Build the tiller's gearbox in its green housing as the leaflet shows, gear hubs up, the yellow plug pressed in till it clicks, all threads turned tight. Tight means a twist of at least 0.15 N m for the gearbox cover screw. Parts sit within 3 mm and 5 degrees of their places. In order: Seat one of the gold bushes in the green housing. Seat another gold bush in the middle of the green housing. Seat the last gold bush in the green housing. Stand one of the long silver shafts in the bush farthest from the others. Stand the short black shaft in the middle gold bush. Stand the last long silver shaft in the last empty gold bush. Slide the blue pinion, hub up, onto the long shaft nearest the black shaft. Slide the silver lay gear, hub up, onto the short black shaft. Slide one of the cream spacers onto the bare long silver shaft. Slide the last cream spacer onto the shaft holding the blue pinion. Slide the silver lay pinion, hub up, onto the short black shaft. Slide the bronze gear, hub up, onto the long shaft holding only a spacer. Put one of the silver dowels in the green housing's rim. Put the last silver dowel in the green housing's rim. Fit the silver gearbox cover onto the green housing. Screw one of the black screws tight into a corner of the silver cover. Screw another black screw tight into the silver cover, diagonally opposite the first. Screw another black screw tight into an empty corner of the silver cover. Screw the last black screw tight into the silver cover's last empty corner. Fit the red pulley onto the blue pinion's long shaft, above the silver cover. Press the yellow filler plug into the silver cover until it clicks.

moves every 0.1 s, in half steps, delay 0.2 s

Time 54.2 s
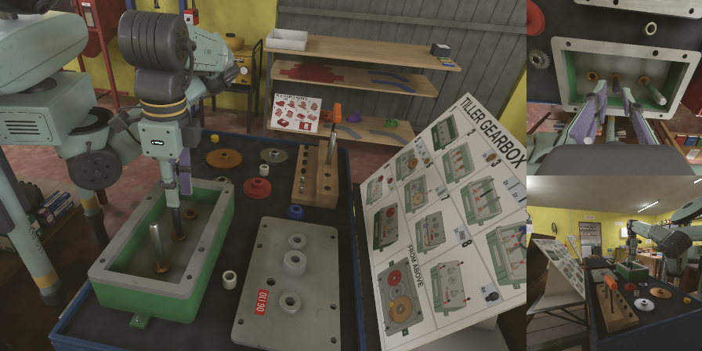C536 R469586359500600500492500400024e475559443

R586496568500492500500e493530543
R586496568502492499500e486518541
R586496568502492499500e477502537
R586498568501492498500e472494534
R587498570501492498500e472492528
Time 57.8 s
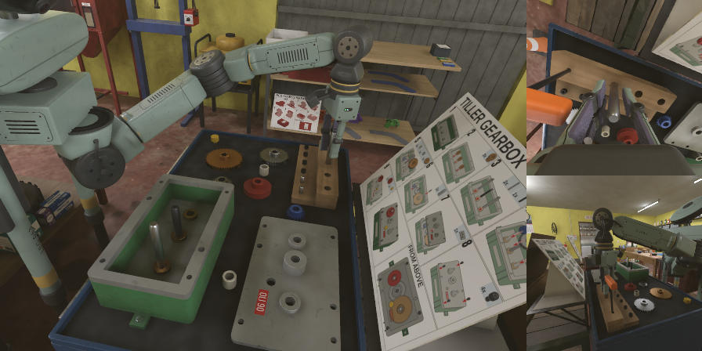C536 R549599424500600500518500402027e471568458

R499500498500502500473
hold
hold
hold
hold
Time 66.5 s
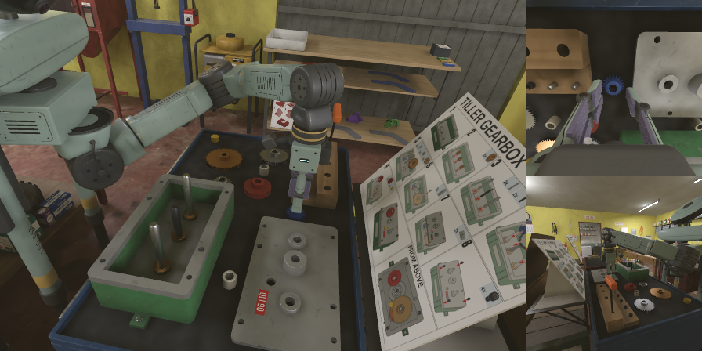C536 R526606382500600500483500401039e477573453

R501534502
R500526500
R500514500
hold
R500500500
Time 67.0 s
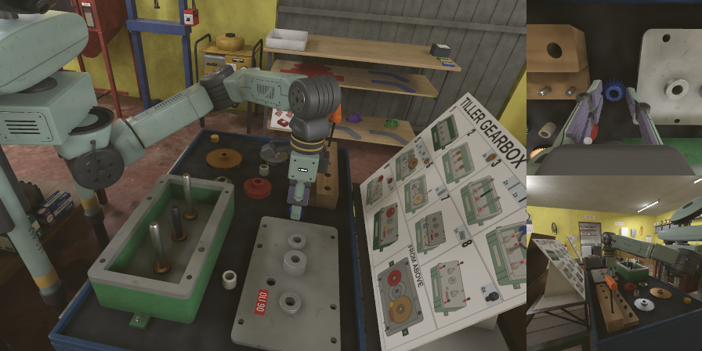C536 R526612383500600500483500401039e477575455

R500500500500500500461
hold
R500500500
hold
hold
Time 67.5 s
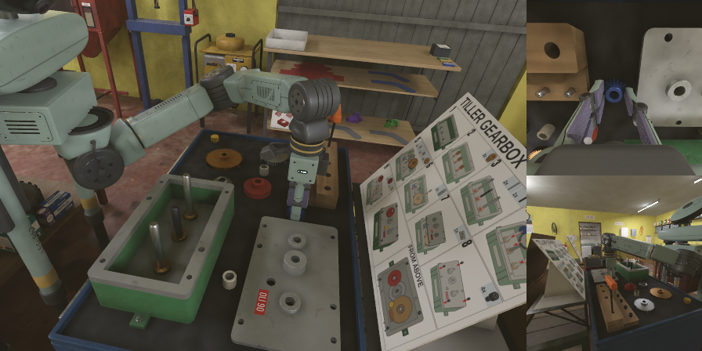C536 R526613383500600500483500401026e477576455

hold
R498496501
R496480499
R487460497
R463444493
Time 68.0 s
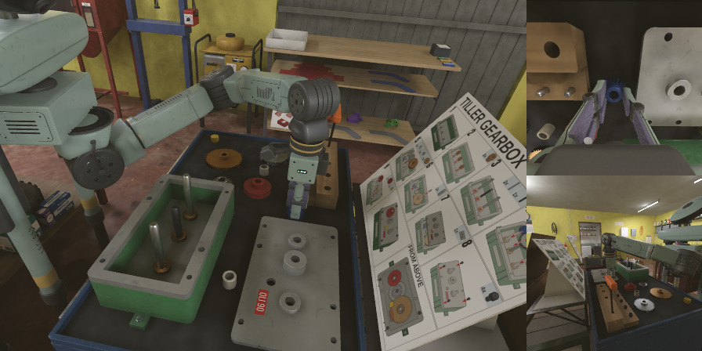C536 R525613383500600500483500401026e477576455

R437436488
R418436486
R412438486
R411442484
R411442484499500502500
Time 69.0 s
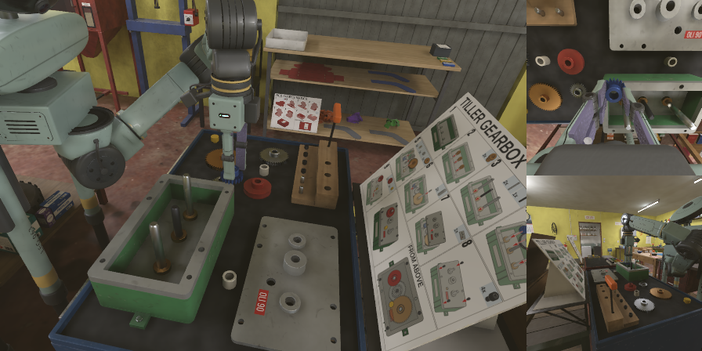C536 R488583376501600500483500401026e466559456

R430488487e481478499
R450498490
R470500495
R487502497
hold
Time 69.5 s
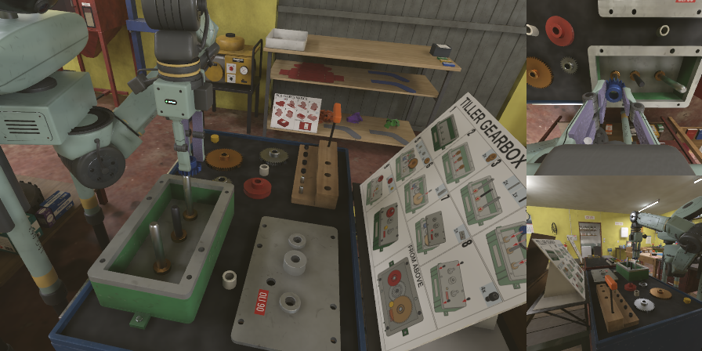C536 R470578373500600500483500401026e461552456

hold
R500498500
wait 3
R500508500e506508500
R500518500e516518500
R500522500e523524500
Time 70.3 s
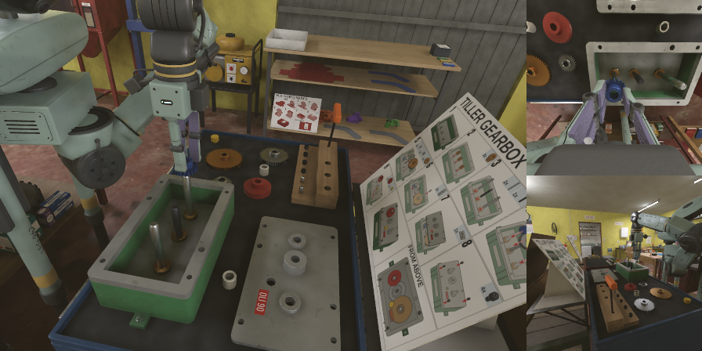C536 R469578373500600500483500401026e461552456

R500524500e523526500
R500538500
R500556500
R500568500
R500572500
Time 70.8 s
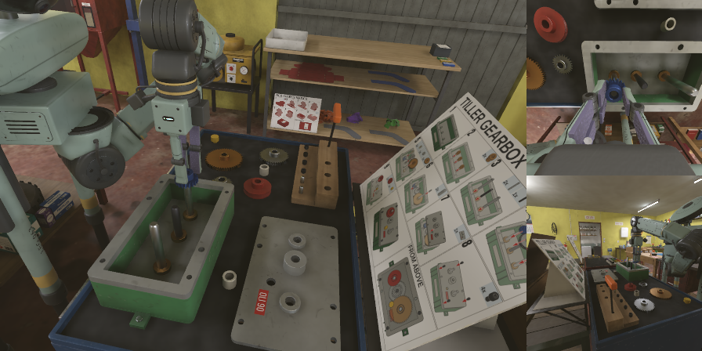C536 R470588373500600500483500401026e467560457

R500568500
R500556500e503520512
R500536500
R501522502
R500512500
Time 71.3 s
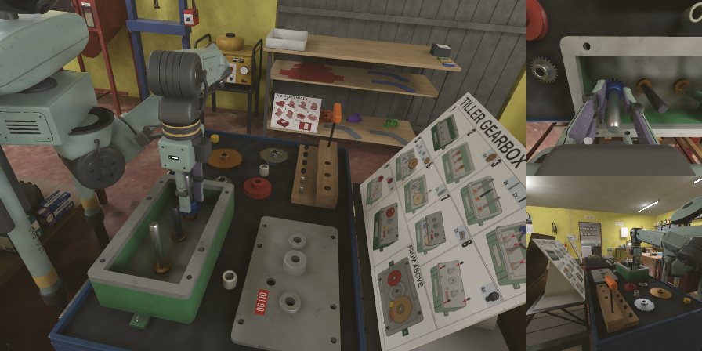C536 R470604373500600500483500401026e468566460

hold
hold
R500502500500500500510
R500502500500500500509
hold
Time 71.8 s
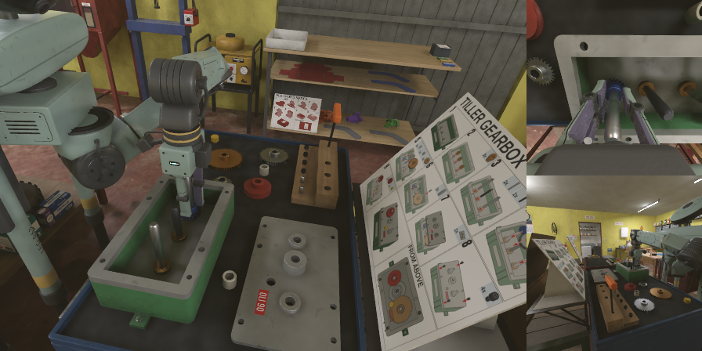C536 R470605373500600500483500401026e469566460

hold
R500488500
R500468500
R500444500
R500424500
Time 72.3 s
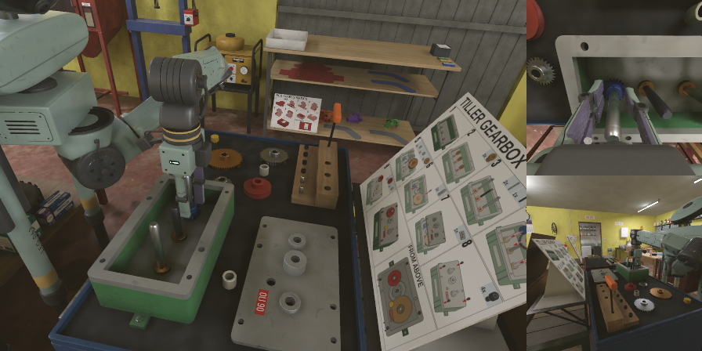C536 R470604373500600500483500401035e469566460

R500412500
R501408502e484458479
R511426518502498499500
R531448546500494500500
R548480572500492500504
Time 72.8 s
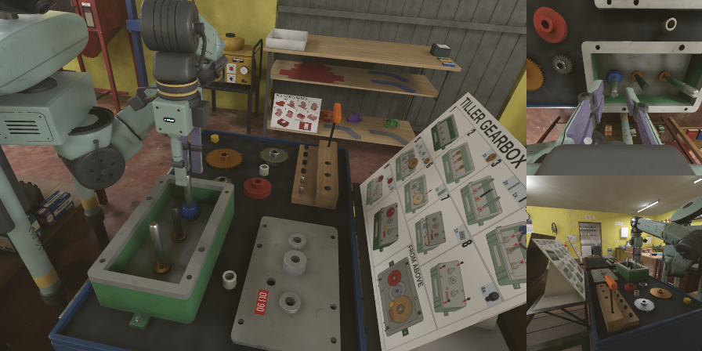C536 R470583373500600500483500401035e466559456

R557510584500492500500e479538555
R558530586502490499500e469538562
R556540587502490499500e462536560
R556542587502490499500e451524556
R558544588502490499500e441512551
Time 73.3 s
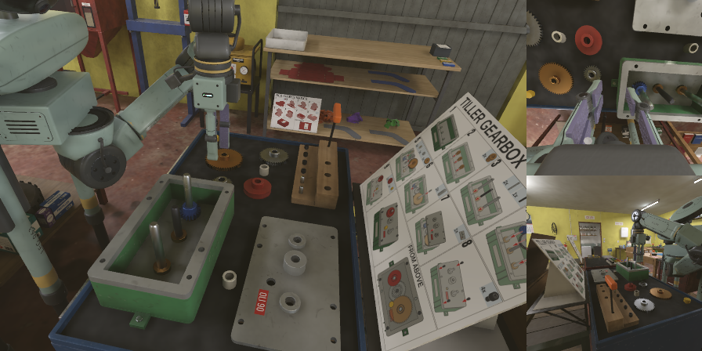C536 R484584394500600499491499400039e459566470

R558542588502490499500e435498544
R558542588499492498500e448508536
R558540586499492498500e456508530
R558542588501490498500e461508525
R555540585502490499500e474512519
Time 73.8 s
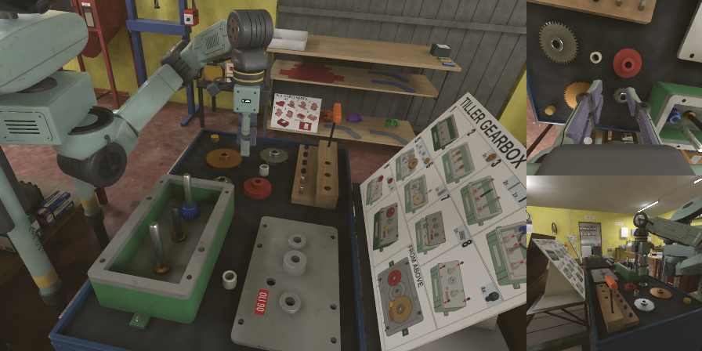C536 R497593415499600499498499400039e447568479

R555540585502490499500e488524518
R553538577501492498500e495526514
R546532564501492498500
R533522547
R523516533
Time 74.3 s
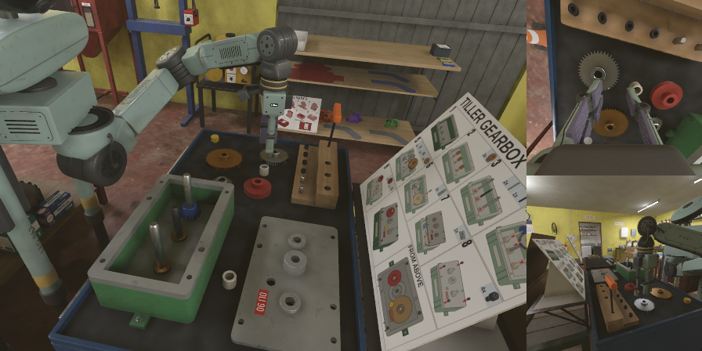C536 R512604438499600500507500400039e442574485

R513510517501498498500
R504504507
hold
R500500500500500500500
hold
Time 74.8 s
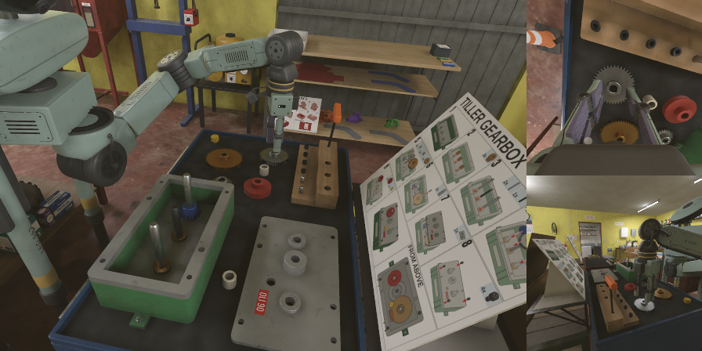C536 R515607442500600500509500400039e442576485

hold
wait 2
R500514500
R498528501e489498505
R498532501e485492504
R498524501e486488502
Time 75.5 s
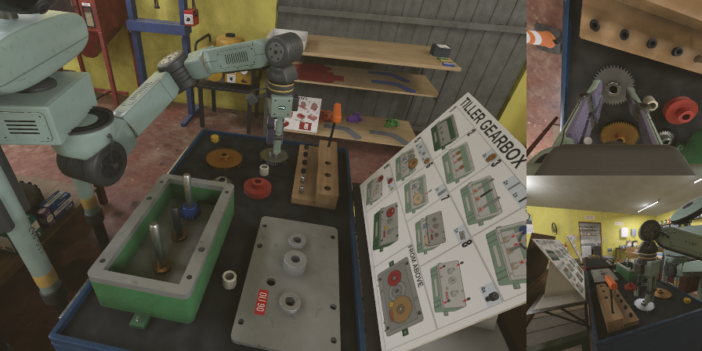C536 R515610442500600500509500400039e441576486

R500514500e494494500
R500506500
hold
R500500500500500500461
R500500500
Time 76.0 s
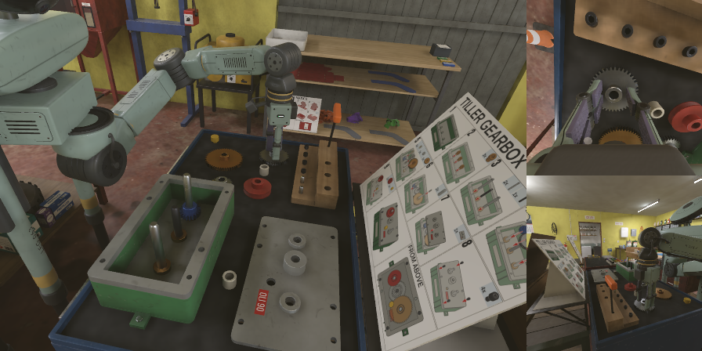C536 R515613442500600500509500400039e439575486

hold
hold
hold
hold
hold
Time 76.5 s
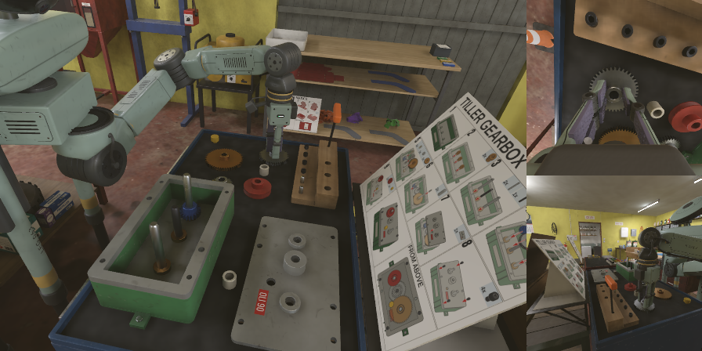C536 R515613442500600500509500400026e439575486

hold
R500496500
R499478496
R496456491
R484440471
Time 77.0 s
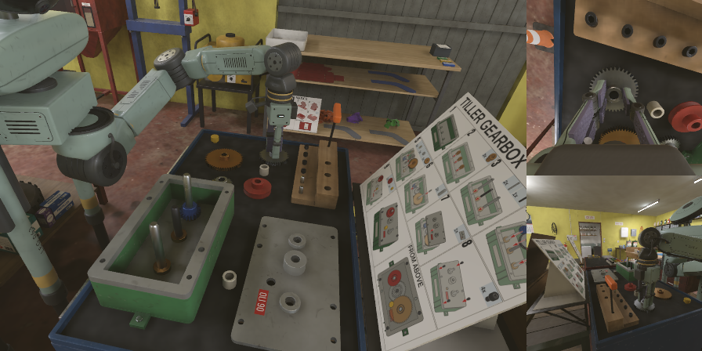C536 R515612442500600500509500400026e440574486

R471434452
R458438428
R451446416
R450454412e502458475
R450454412e503454472
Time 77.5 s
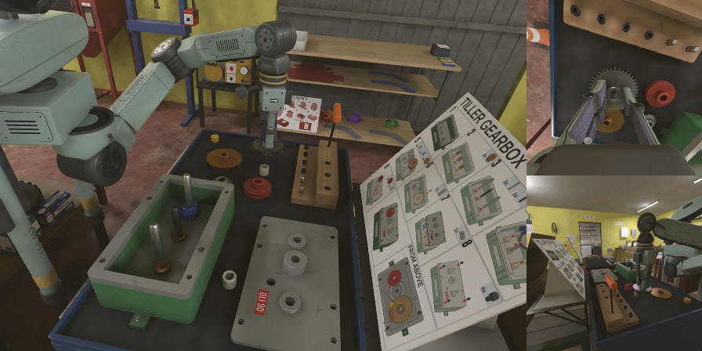C536 R508598431500600500509500400026e440567482

R449454410e509460471
R448454410e530480472
R449452410e535482466
R450454412e540482463
R450454412e540478456
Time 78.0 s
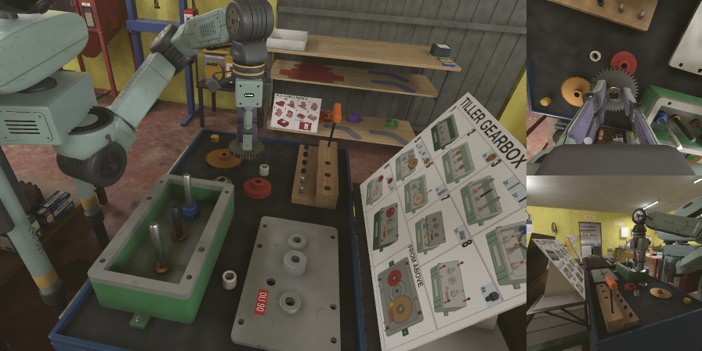C536 R495587407500600500509500400026e443558475

R450456412e547482452
R449458410e548482446
R447466408e550484439
R447480406e556492436
R446492403e562498428
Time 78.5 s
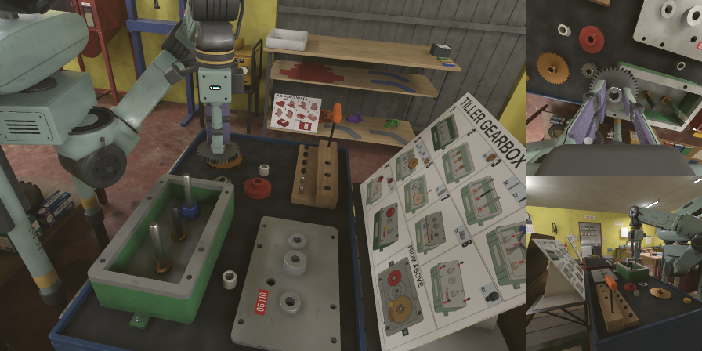C536 R482576384500600501509501400026e454552463

R446506405e561502426
R451516414e555506428
R465534439e556528446
R481550466e546540471
R495546487
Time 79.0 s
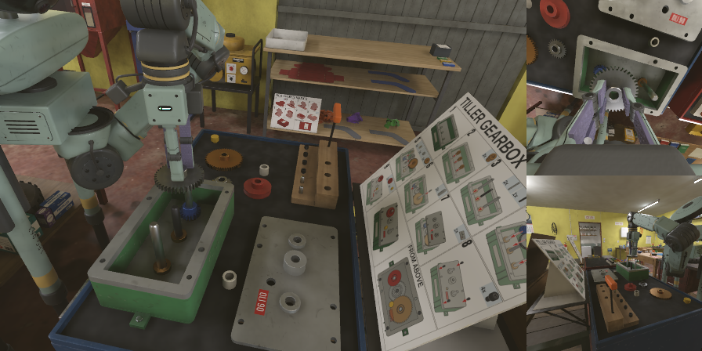C536 R468578359500600501509501400026e471553442

R499530498
R500514500
hold
hold
hold
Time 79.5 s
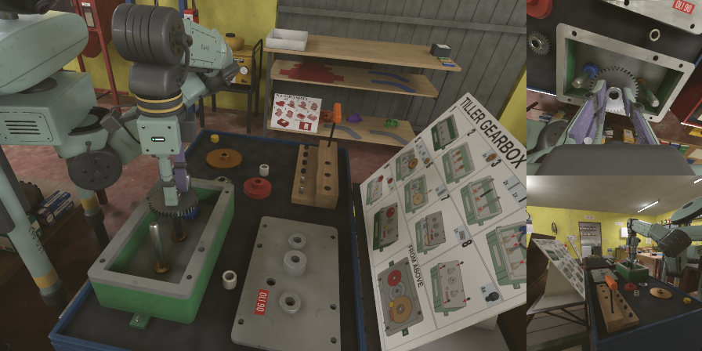C536 R467586358500600500509500400026e475557441

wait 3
R501506502500498500500
R501516502500496500500
R500524500
R500524500
R500534500
R500544500
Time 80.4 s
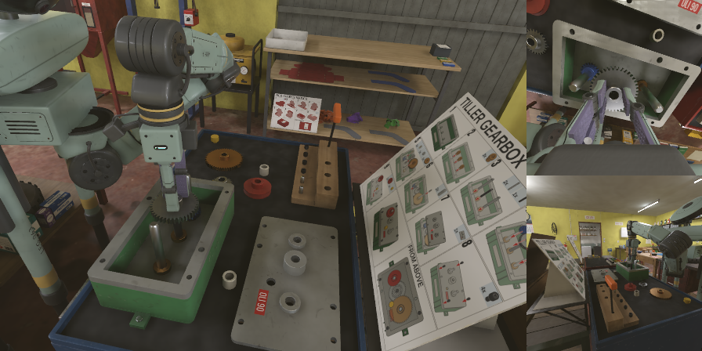C536 R467590358500600500511500401026e475559442

R500546500
R500540500
R500532500
R498526501
R500520500
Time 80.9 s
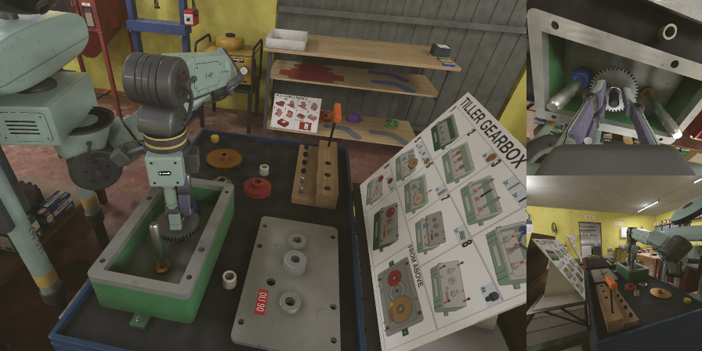C536 R467601358500600500511500401026e477563444

R500516500
R500508500
hold
hold
R500502500500500500510
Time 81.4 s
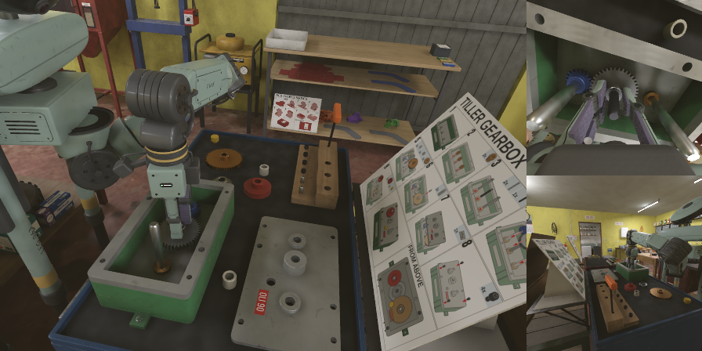C536 R467605358500600500511500401026e478566445

R500502500500500500509
hold
hold
R501488502
R501466502
R501438498
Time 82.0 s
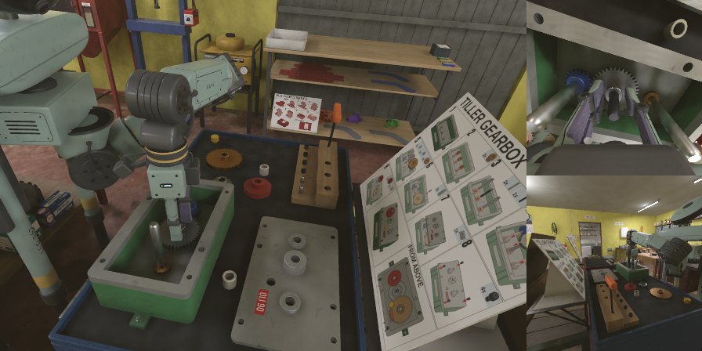C536 R467605358500600500511500401035e478566445

R505414495e485460483
R524420479500506500500
R552452455500516500500
R578488436500524500500
R585514430500528500500
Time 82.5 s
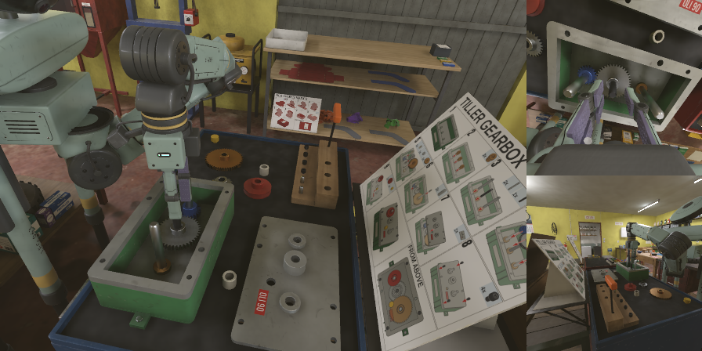C536 R470588355500600500508500400035e478559438

R582532433499528498500
R573550439499524498500
R555562457499518498500
R533570475
R512560491
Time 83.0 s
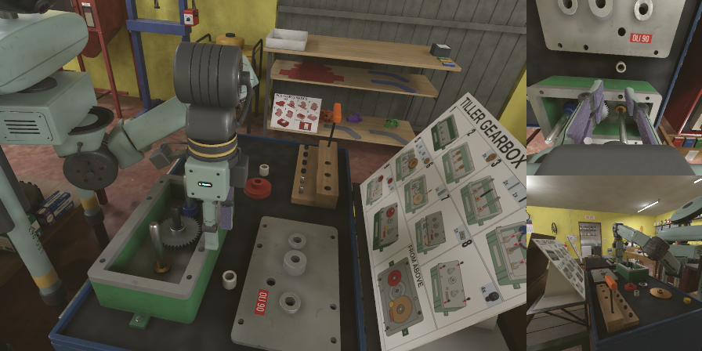C536 R489593340499600500487500401035e485565424

R501544498
R500526500
hold
hold
hold
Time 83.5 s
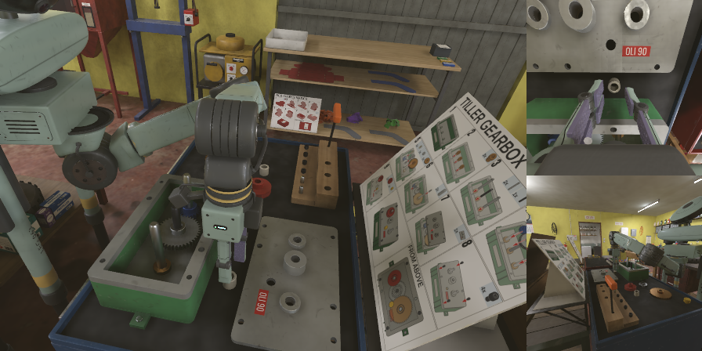C536 R493606337500600500483500401035e489571423

hold
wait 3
R500516500
R500530500
R500536500
R500528500
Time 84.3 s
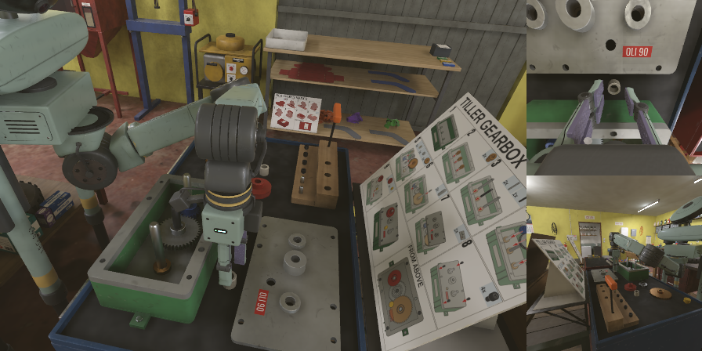C536 R493609337500600500483500401035e489572424

R500516500
hold
hold
R500500500500500500465
hold
hold
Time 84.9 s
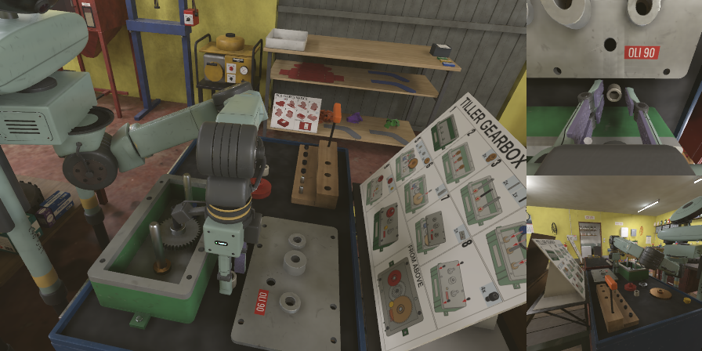C536 R493613337500600500483500401035e490575425

hold
hold
hold
hold
hold
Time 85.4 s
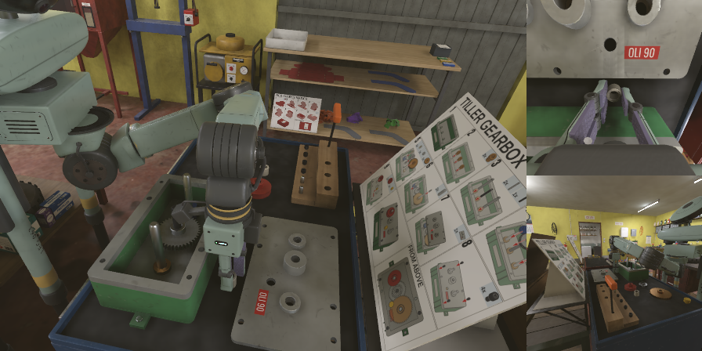C536 R493613337500600500483500401022e490575425

R500496500
R500476500
R500450500
R496422499
R488402501
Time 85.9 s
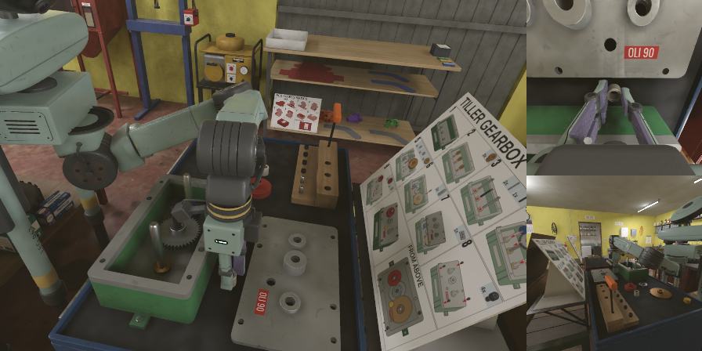C536 R493612337500600500483500401021e489574424

R464400503e474442486
R439410506
R417420507
R409434507
R413456506
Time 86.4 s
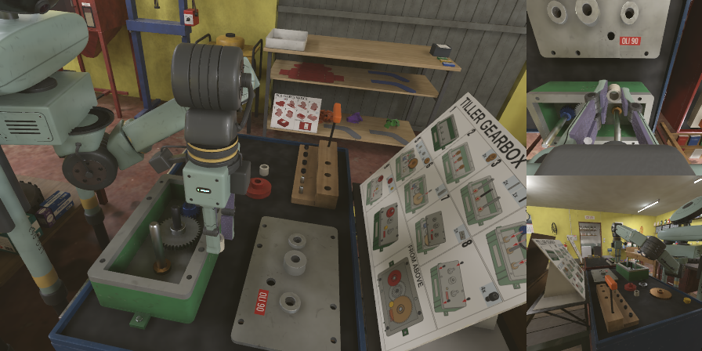C536 R486589338500600500483500401021e484562421

R425476507
R444494506
R464502503
R484504500
hold
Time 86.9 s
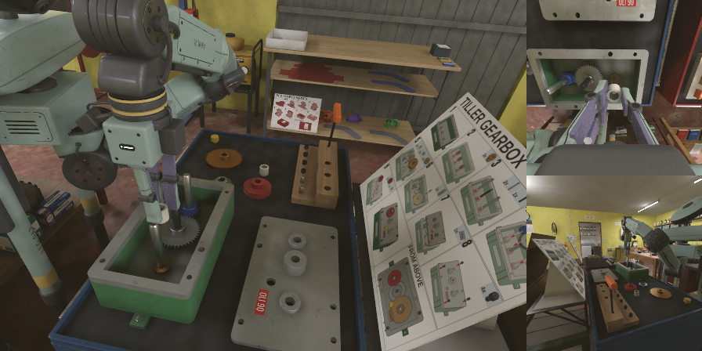C536 R466578340501600500483500401021e479554421

hold
R500500500
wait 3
R500510500
R500518500
R500522500
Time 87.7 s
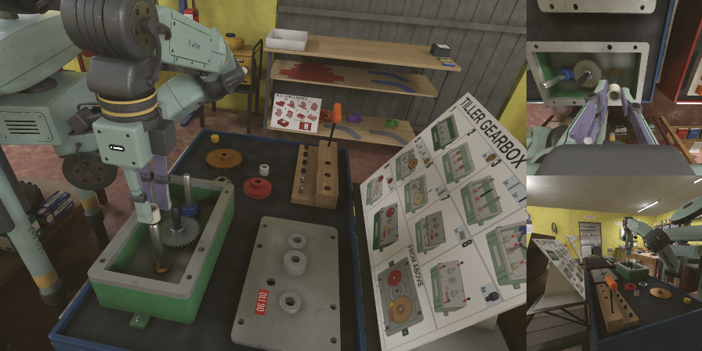C536 R464579340500600500483500401021e479554421

R500524500
R500538500
R500556500e509518512
R500570500e512522513
R500574500
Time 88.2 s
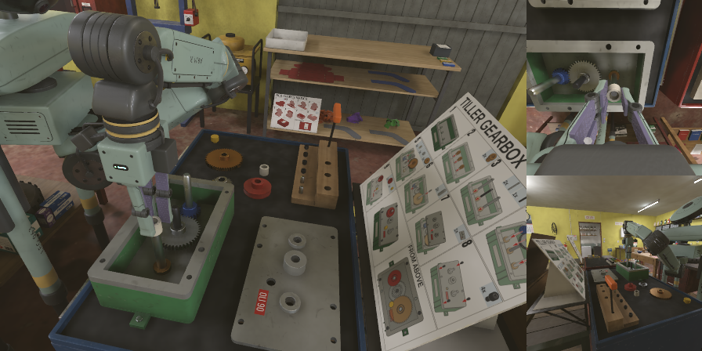C536 R464587339500600500483500401021e481556422

R500568500
R500554500
R500538500
R500524500
R500512500
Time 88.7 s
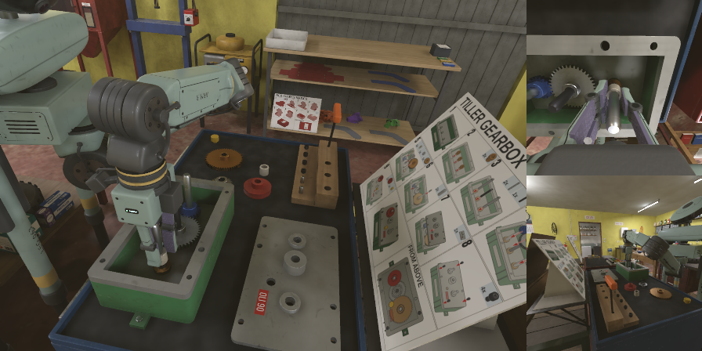C536 R464604339500600500483500401021e484563425

hold
hold
R500502500500500500510
hold
hold
hold
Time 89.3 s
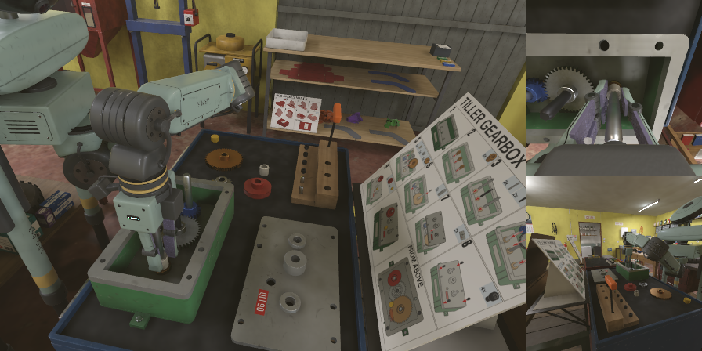C536 R464606339500600500483500401022e485564425

R500488500
R500468500
R500444500
R500424500
R501414502
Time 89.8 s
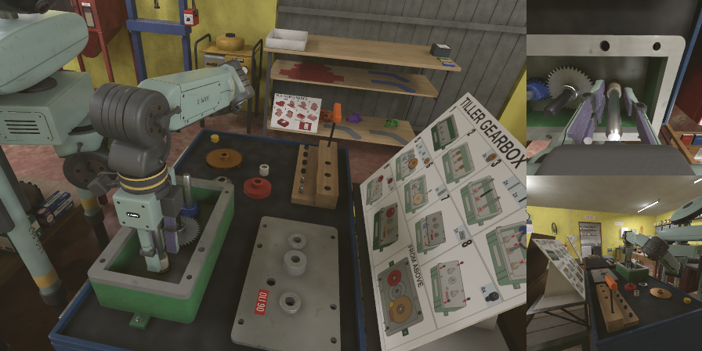C536 R464603339500600500483500401031e484563425

R501410504
R509422520
R527444547e485490531
R542466574502500499504e490510558
R551486590e495526574
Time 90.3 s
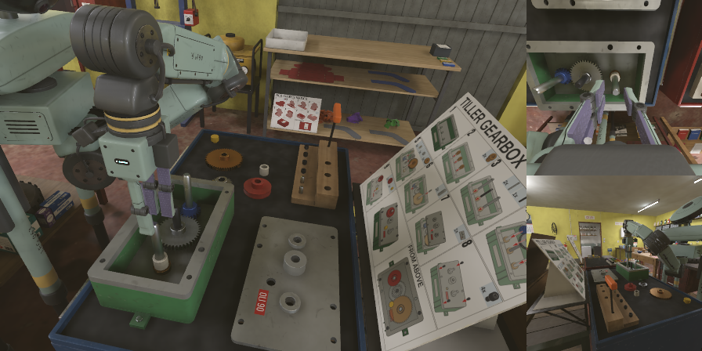C536 R465581342500600500483500401031e479556425

R550502595e489528584
R553510598e475522593
R553520598e467522594
R549532593e467530587
R548542589e469536580
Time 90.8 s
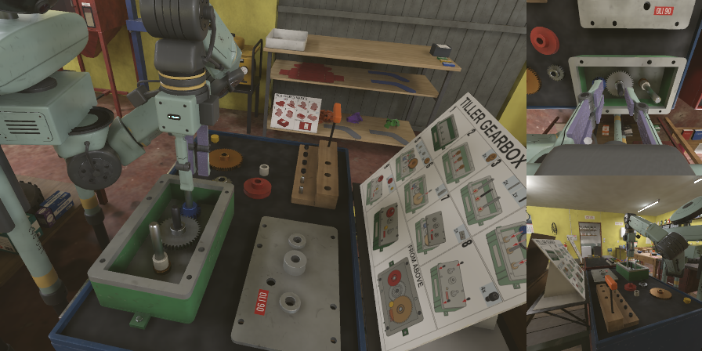C536 R477578363500600500483500401035e477561443

R548546589e465536578
R548544589e446518576
R548544589e430500572
R546544589500500500500e436506562
R546544587e441510553
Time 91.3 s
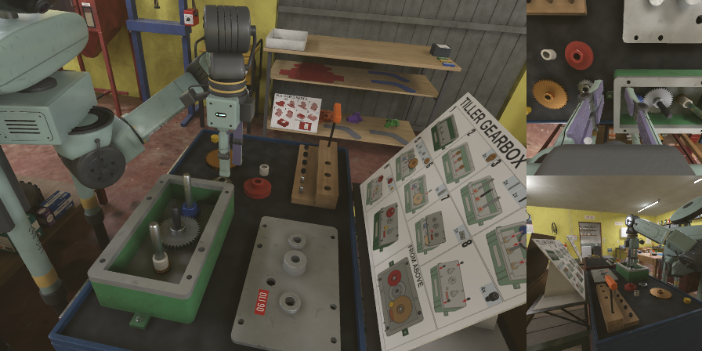C536 R489589387500600500483500401035e467569464

R548544587e450516546
R547542585e448504538
R541538578e458506530
R534532568e473516524
R527524549
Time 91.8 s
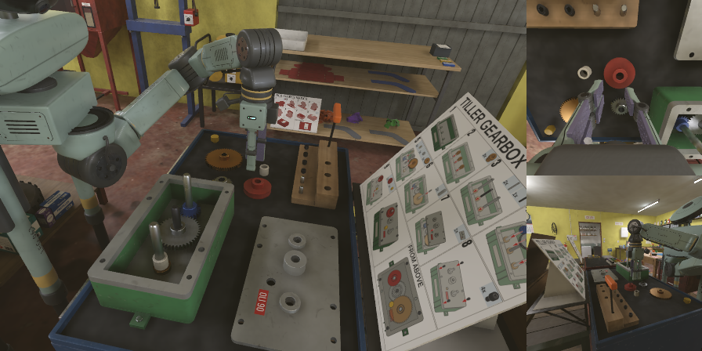C536 R503602412499600499483499401035e449571480

R519518532
R511510518
hold
hold
hold
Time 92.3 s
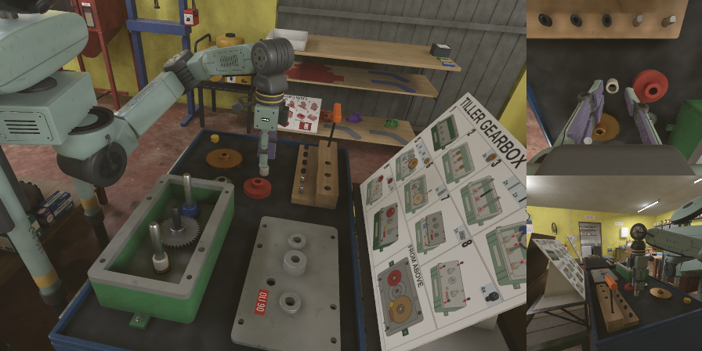C536 R508607422500600500483500401035e447575482

hold
hold
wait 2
R500516500
R499530502
R499534502
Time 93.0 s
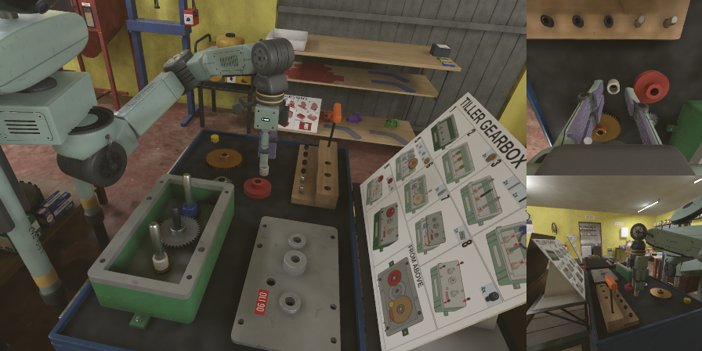C536 R508607422500600500483500401035e447576483

R501528502
R500516500
hold
hold
R500500500500500500465
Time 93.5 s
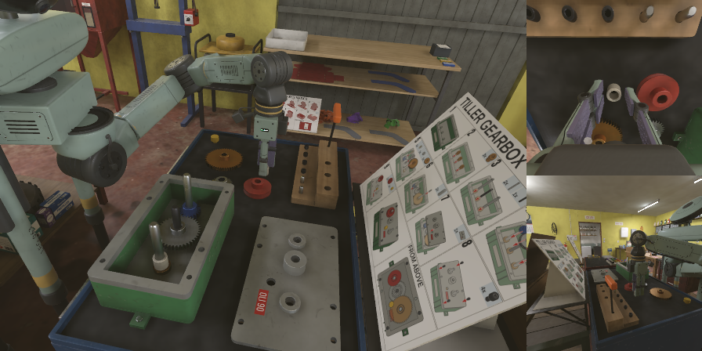C536 R508613423500600500483500401035e447579484

hold
hold
hold
hold
hold
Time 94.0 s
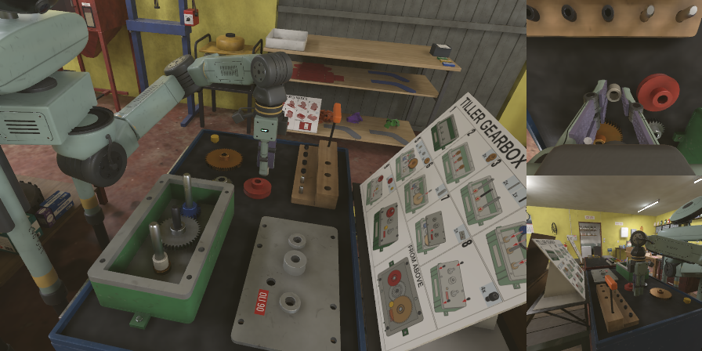C536 R508613423500600500483500401022e447579484

hold
hold
R499496498
R497478495
R491458488
